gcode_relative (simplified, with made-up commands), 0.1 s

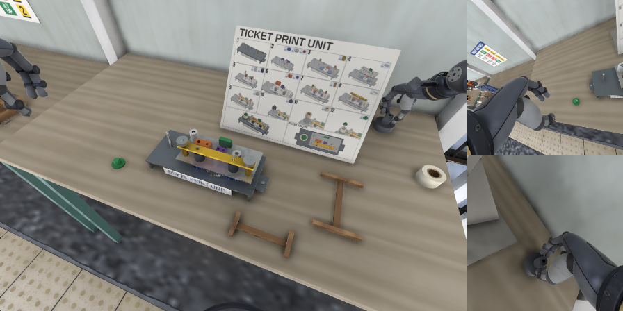R 689 -498 904, 0 0 -100, 100 10 0, 31, tips 15 23 124, 24 69 125, 6 69 125, -10 41 66, -21 39 59. L 470 351 1132, 0 0 -100, -99 -17 0, 36, tips 15 -21 124, 24 -72 125, 6 -72 125, -10 -40 66, -21 -39 60. Base. Head 0 50. Camera 139 -11 1374, 64 1 -77, 0 -100 -1

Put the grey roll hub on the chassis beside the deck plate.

T1 G91 G1 X0.6 Y-0.2 Z-0.5 A0.0 B0.0 C0.0 S23.1
T1 M100 (thumb) 0.0 1.0 0.0
T1 M100 (index) 0.0 -1.4 0.0
T1 M100 (middle) 0.0 -1.4 0.0
T2 G91 G1 X0.0 Y0.0 Z0.0 A0.0 B0.0 C0.0 S36.2
